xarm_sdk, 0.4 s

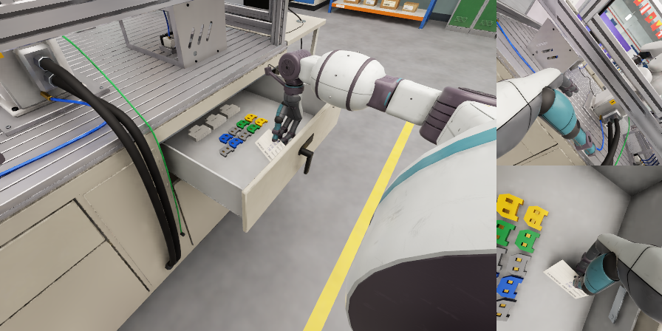R 568 -693 626, 4 69 -72, -26 -69 -68, 0, tips 22 47 153, 30 64 154, 6 64 154. L 674 -4 976, 61 -77 -19, -77 -63 9, 119, tips 21 13 152, 30 -130 154, 6 -130 154. Camera 237 -65 1192, 42 -57 -71, -81 -59 0
right.set_servo_cartesian([568.0, -693.4, 626.1, -136.9, 8.8, -12.4])
right.set_gripper_position(0)
right.move_thumb(21.5, 47.2, 152.7)
right.move_index(29.9, 63.9, 154.1)
right.move_middle(5.7, 63.7, 154.0)
left.set_servo_cartesian([674.0, -4.3, 976.2, 155.8, -77.8, -26.8])
left.set_gripper_position(850)
left.move_thumb(21.3, 13.5, 151.9)
left.move_index(29.9, -129.6, 153.6)
left.move_middle(5.8, -130.1, 154.5)

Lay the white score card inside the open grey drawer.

right.set_servo_cartesian([567.9, -693.4, 623.9, -137.0, 8.7, -12.5])
right.move_thumb(21.5, 46.0, 152.8)
right.move_index(30.0, 64.9, 154.1)
right.move_middle(5.7, 64.6, 154.0)
left.set_servo_cartesian([673.8, -4.5, 976.1, 155.8, -77.8, -26.8])
